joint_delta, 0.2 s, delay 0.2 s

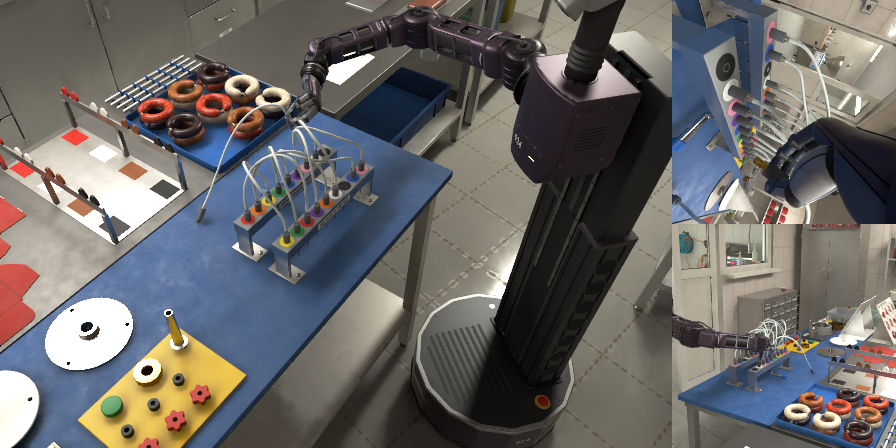R joints 75 68 -86 68 -15 59 11, 576 -316 206, 86 35 -38, -37 93 1, 11, tips 14 26 104, 20 49 105, 5 49 105, -8 36 47, -18 35 43. Torso joints 743. Base. Camera 758 843 1077, -17 -66 -73, -97 25 0

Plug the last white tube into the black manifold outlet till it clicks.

R366561541548611536300489t502517494i499491497m499491495r500500500l501499501 B500500500
